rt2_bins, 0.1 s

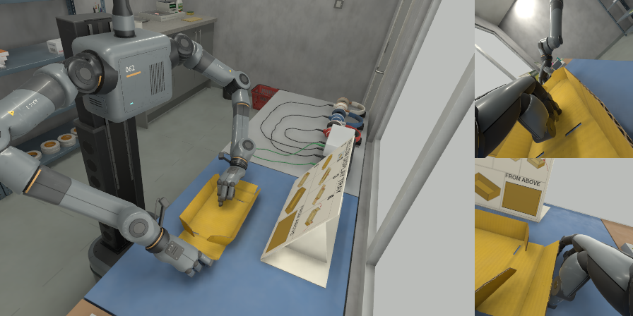R 529 -277 827, -1 40 -91, 100 0 -1, 34, tips 17 12 112, 27 81 113, 6 44 75, -13 40 67. L 476 -38 834, 18 -46 -87, -7 87 -48, 0, tips 24 -42 81, 23 -45 123, 6 -44 75, -13 -40 67. Camera 829 -698 1541, -36 74 -56, 87 49 10

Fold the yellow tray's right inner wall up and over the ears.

0 127 134 128 128 128 128 162 128 127 128 128 128 128 128 128 128 128 128 128 128 128 128 128 128 128 255 128 128 128 128 128 128 128 128 128 128 128 128
